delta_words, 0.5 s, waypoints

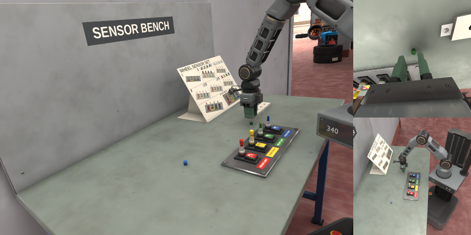R 281 381 971, 0 100 -1, 64 0 76, 28. Base. Camera 435, -4 34 94, 99 13 0

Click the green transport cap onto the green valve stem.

R right 1 down 37 away 5 tipaway 0 B500500500
